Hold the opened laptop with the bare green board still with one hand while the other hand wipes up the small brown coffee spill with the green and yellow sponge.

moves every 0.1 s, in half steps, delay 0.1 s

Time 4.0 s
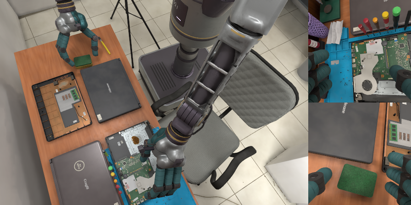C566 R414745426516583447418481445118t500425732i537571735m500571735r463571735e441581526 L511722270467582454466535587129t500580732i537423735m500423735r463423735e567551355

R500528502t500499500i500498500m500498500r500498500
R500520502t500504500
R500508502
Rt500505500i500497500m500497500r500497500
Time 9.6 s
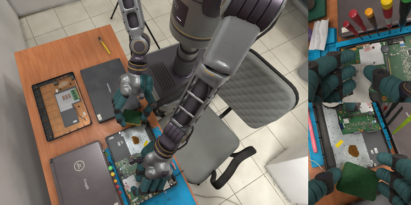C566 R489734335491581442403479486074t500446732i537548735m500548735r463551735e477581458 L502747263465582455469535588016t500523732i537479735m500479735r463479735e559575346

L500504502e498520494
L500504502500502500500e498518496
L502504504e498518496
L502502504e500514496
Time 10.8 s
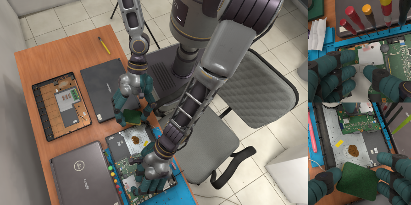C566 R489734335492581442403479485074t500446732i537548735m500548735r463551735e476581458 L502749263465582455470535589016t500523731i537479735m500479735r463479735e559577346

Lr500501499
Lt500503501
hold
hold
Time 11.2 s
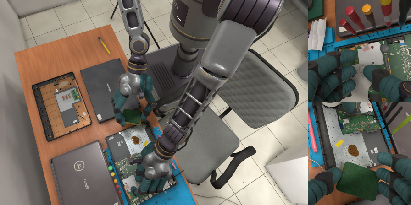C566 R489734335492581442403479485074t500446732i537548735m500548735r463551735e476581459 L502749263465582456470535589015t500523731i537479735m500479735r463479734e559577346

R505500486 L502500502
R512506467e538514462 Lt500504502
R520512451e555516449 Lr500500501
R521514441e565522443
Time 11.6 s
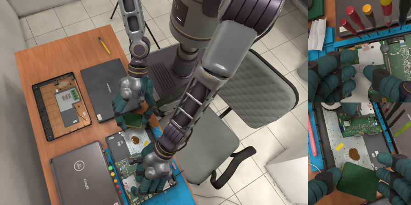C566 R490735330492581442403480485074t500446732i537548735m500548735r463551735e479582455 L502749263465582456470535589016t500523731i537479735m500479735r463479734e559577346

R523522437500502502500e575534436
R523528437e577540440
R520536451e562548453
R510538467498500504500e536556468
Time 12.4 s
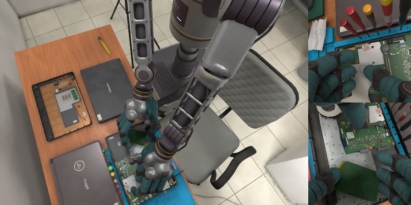C566 R495749313491581442403479485074t500446732i537548735m500548735r463551735e499595439 L502749263465582456470535589016t500523732i537479735m500479735r463479735e559577346

R459506482e598506455 Lt500505501
R467502480e614512450
R485500481e573516470 L502502502
R514502493e514514491
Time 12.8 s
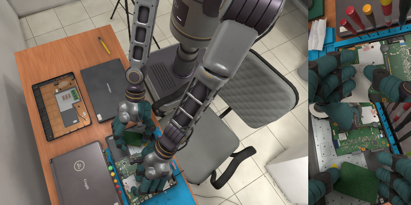C566 R489749310495581442403482484076t500443732i537548735m500548735r463550735e513594432 L502749263465582456470535589016t500524732i537479735m500479735r463479735e559578346

R535500510500504508500e447510519 L500502504
R543500520
R541500522r500496500
R535500522t500499500i500499500m500499500
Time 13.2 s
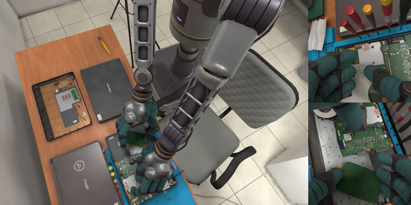C566 R495749311490581442403478486072t500448732i537548735m500549735r463552735e506595435 L502749263465582456470535589017t500524732i537479735m500479735r463479735e559577346

R515500517
R493500510
R470502500
R454504492 L502502504r500499499
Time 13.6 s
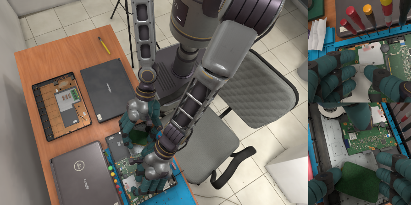C566 R497749312491581442403479486075t500445732i537547735m500549735r463551735e500596438 L502749263465582456470535589017t500524732i537479735m500479735r463479735e559577346

R453506490
R459502486
R475500483 Lt500504502
R505500490 Lr500500501
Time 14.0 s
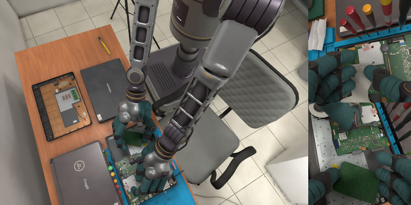C566 R489749310494581442403482485076t500443732i537547735m500548735r463549735e512594433 L502749263465582456470535589017t500524732i537479735m500479735r463478734e559578346

R532500506e461508514
R541500518e416512532
R541498524 L500502504r500501500
R539500524m500499500
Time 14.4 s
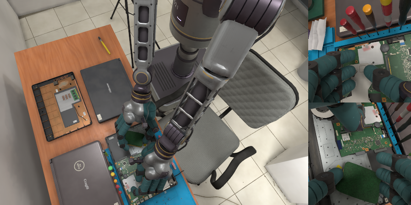C566 R494749311490581443403478486071t500449731i537547735m500549735r463551735e508595435 L502749263465582456470535589017t500524732i537479735m500479735r463478735e559577346

R523500519
R501500510
R486494507
R488478507 L502502502
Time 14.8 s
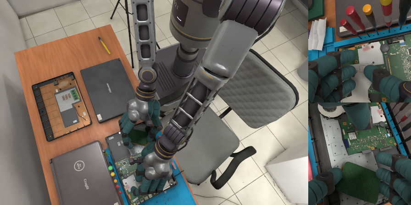C566 R497749313490581442403478486072t500448732i537547735m500549735r463551735e500596438 L502749263465582456470535589016t500524732i537479735m500479735r463479735e559577346

R493460514
R495450528
R490452547
R483462565 L500502504
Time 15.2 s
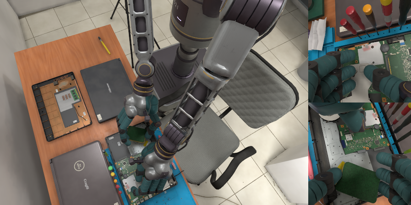C566 R495740316490581442403478486073t500446732i537547735m500548735r463550735e497589441 L502749263465583456470535589017t500524732i537479735m500479735r463479735e559577346

R480472571
R481478569
R485484561e452488540
R489490551e464494532
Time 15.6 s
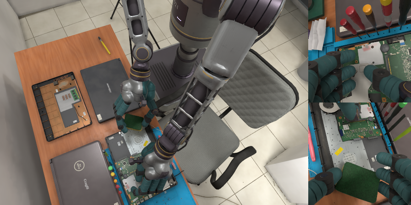C566 R491734329490580442403478486073t500446732i537547735m500548735r463550735e484582452 L502749263465582456470535589017t500524732i537479735m500479735r463479735e559577346

R490494537e483494517 L502502502
R497496518e498494504 L502502502
Re508498494
R502498504e511500489
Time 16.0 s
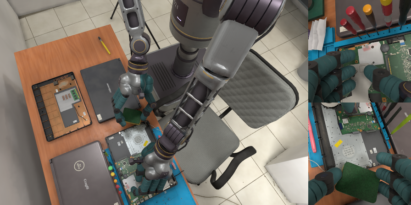C566 R489733335491581442403479486073t500446732i537547735m500548735r463550735e477581458 L502749263465582456470535589017t500524732i537479735m500479735r463479735e560577346

Re512496491
hold
hold
R491498514 L500494504
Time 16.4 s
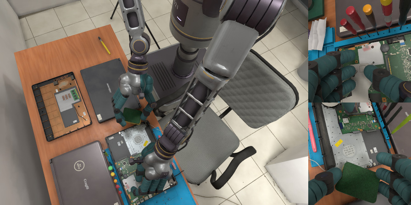C566 R489733335491581442403479486073t500446732i537547735m500548735r463550735e477580458 L502749263465582456470535589017t500524732i537479735m500479735r463479735e560577346

R479498527500498500500 L500482504
R468496542500496500500 L502468506
R461496552500494498500 L504456508t500499499
R449496565500492498500 L511448511t500497499
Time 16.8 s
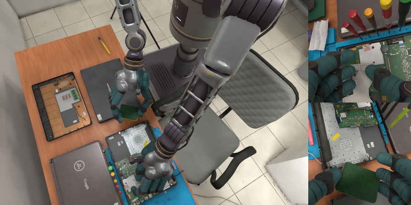C566 R484734341492581442404478484073t500446732i537547735m500548735r463550735e473579462 L502745263465582456470535589020t500527733i537479735m500479735r463479735e560574346

R440496573500492500500 L517444519
R436498579500492500500 L525440527t500498499
R434498583502490498500 L534440534
R430498584502488498500 L540444542
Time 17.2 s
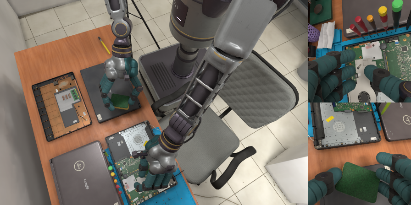C566 R472733357495581442405478478073t500446732i537547735m500548735r463550735e462578476 L506734268465582455470536588017t500524732i537479735m500479735r463479735e562563350

R430498582502488498500 L544448544
R432498584502488500500 L542454542
R432498584502488500500 L538458538
R430498584502488500500 L534464534502500500500
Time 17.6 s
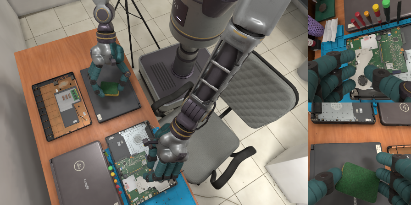C566 R457733374500582442407478469073t500446732i537547735m500548735r463550735e453575492 L515723276465582455470536588017t500524732i537479735m500479735r463479735e568551355

R430498582502488498500 L528470531
R430496582502488498500 L523476525
R430496582502488500500 L519480517
R430498582502488500500 L510488509
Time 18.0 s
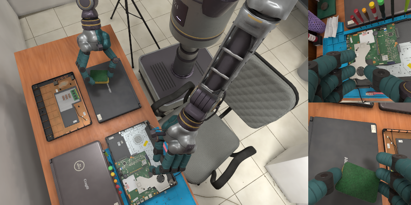C566 R442733392506582443411479460073t500446732i537547735m500548735r463550735e448573506 L521718282465582455469536588017t500524732i537479735m500479735r463479735e573543358

R430500584502488500500
R430498582502490500500e492498534
R432500582502490500500e492502530
R434510579502490500500
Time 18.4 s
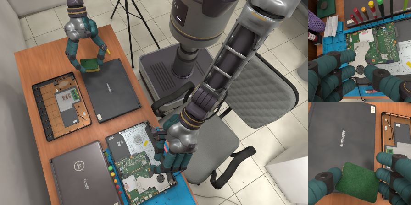C566 R428734410512583445415480452073t500446732i537547735m500548735r463550735e445573518 L522717282465582455470535589017t500524732i537479735m500479735r463479735e575542359

R434524577502492502500
R449542563502494500500
R462554546
R479558527500500502500
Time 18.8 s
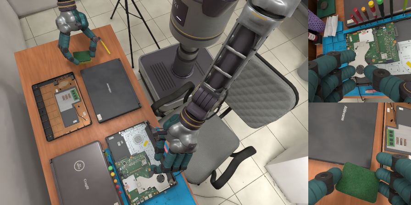C566 R416741425516583447418481446073t500446732i537547735m500548735r463550735e442578526 L522717282465582455470535589017t500524732i537479735m500479735r463479735e575542358

R491552512 L502496504
R500538506
R502524502
R500510502
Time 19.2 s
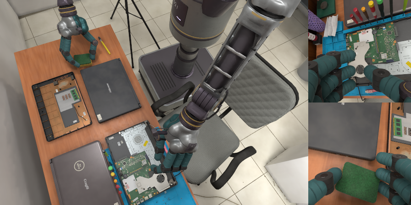C566 R414751427515583447418480446073t500446732i537547735m500548735r463550735e439589527 L522717282465582455470535589017t500524732i537479735m500479735r463479735e575542358

R502502502 L500496502
hold
hold
hold
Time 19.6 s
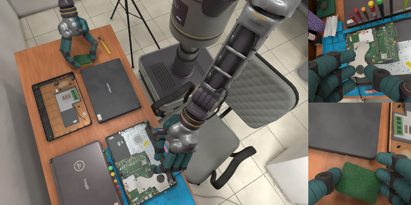C566 R414752427515583447418480446073t500446732i537547735m500548735r463550735e439590527 L522717282465582455470535589017t500524732i537479735m500479735r463479735e575542358

hold
Rt500499500i500502500m500501500r500499499 Lt500505500i500494500m500494500r500495500
R500496502t500491500i500511500m500510500r500508500 Lt500511500i500489500m500489500r500489500
R500494502t500483500i500521500m500520500r500518500 Lt500516500i500484500m500484500r500484500
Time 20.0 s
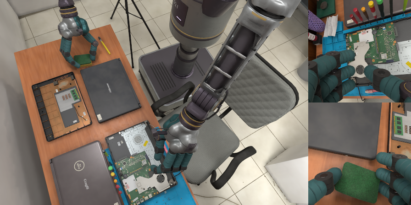C566 R414752427515583447418480446075t500445732i537548735m500549735r463551735e439590527 L522717282465582455470535589022t500526732i537476735m500476735r463477735e575542358

Rt500482500i500522500m500521500r500519500 Lt500518500i500482500m500482500r500482500
R502494502t500486500r500514500 Lt500519500i500482500m500482500r500482500
R502492502 Lt500519500i500482500m500482500r500482500
R502482502t500497500 Lt500519500i500482500m500482500r500482500
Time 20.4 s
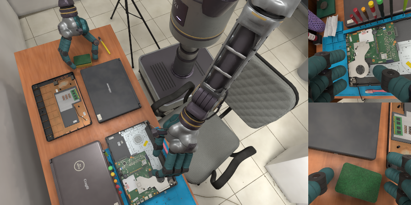C566 R414752427514583447418480446114t500427732i537571735m500570735r463570735e439589527 L522717282465582455470535589063t500546732i537455735m500455735r463455735e575542358

R500472502 Lt500519500i500482500m500482500r500481500
R500458502r500500499 Lt500518500i500483500m500483500r500483500
R500448504
R506436508
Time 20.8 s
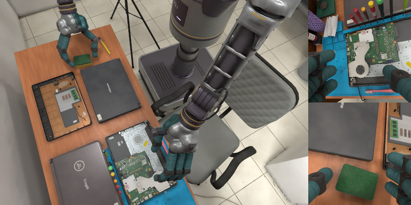C566 R413746427514583447418480447116t500426732i537571735m500571735r463571735e440585528 L522717282465582455470535589106t500568732i537434735m500434735r463434735e575542358

R513430511
R529430523
R542436536
R544448540
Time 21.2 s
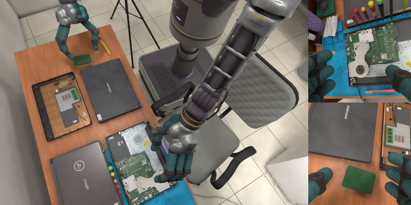C566 R417733429513584447418479447116t500426732i537572735m500571735r463571734e443572532 L522717282465582456470535589113t500572732i537431735m500431735r463431735e575542358

R542458536
R536468530
R525474525 L500496502
R515484513
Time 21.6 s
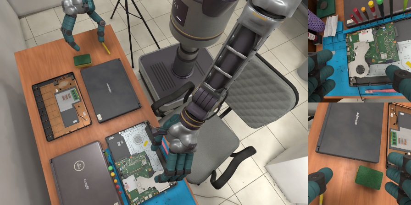C566 R426724437513584447418479447116t500426732i537572735m500571735r463571734e447561540 L522717282465582456470535589113t500572732i537431735m500431735r463431735e575542358

hold
hold
hold
hold
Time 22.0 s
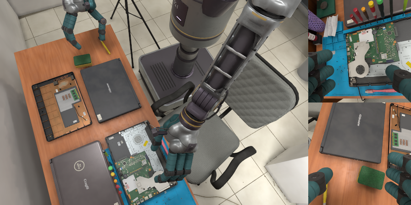C566 R427723438514583447418480447116t500426732i537572735m500571735r463571734e447559541 L522717282465582455470535589113t500572732i537431735m500430735r463431735e575542358

hold
hold
L502494504
hold
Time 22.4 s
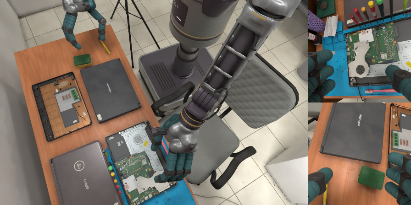C566 R427723438514583447418480446116t500426732i537572735m500571735r463571734e447559541 L522717282465582455470535589113t500572732i537431735m500430735r463431735e575542358

L502494502
hold
hold
hold
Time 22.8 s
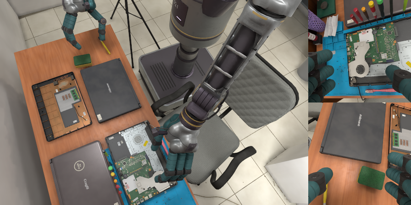C566 R427723438514583447418480446116t500426732i537572735m500571735r463571734e447559541 L522717282465582455470535589113t500572732i537430735m500430735r463431735e575542358

hold
hold
hold
hold
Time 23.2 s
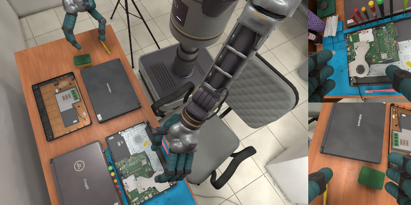C566 R427723438514583447418480446116t500426732i537572735m500571735r463571734e447559541 L522717282465582455470535589113t500572732i537430735m500430735r463431735e575542358

hold
hold
hold
hold
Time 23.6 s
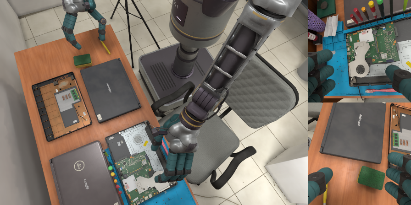C566 R427723438514583447418480446116t500426732i537572735m500571735r463571734e447559541 L522717282465582455470535589113t500572732i537430735m500430735r463431735e575542358

hold
hold
hold
hold
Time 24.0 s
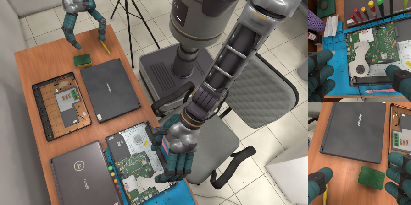C566 R427723438514583447418480446116t500426732i537572735m500571735r463571734e447559541 L522717282465582455470535589113t500572732i537430735m500430735r463431735e575542358

done
